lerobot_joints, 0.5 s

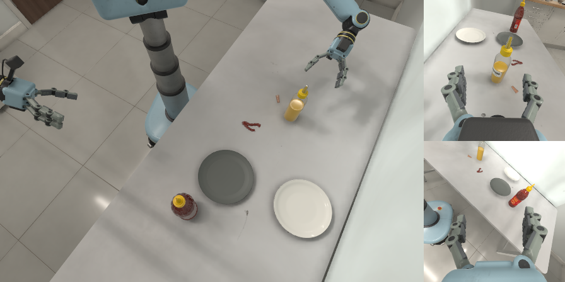R joints -36 119 116 20 32 -154, 422 -259 1057, 29 80 -52, 92 -7 40, 104. L joints -9 64 59 145 -70 -99, 409 570 915, 63 -67 -40, -69 -72 12, 104. Torso joints 483. Camera 857 78 1612, -40 6 -92, 22 97 -3
{"right_j1.pos": -35.7, "right_j2.pos": 118.9, "right_j3.pos": 116.2, "right_j4.pos": 19.6, "right_j5.pos": 31.8, "right_j6.pos": -154.4, "right_grip.pos": 100, "left_j1.pos": -8.9, "left_j2.pos": 64.4, "left_j3.pos": 58.5, "left_j4.pos": 145.2, "left_j5.pos": -70.4, "left_j6.pos": -98.9, "left_grip.pos": 100, "t1.pos": 482.7}

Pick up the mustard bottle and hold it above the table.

{"right_j1.pos": -36.1, "right_j2.pos": 110.5, "right_j3.pos": 120.6, "right_j4.pos": 35.4, "right_j5.pos": 24.5, "right_j6.pos": -157.1, "right_grip.pos": 100, "left_j1.pos": -10.7, "left_j2.pos": 55.3, "left_j3.pos": 59.3, "left_j4.pos": 150.1, "left_j5.pos": -67.0, "left_j6.pos": -114.3, "left_grip.pos": 100, "t1.pos": 482.7}
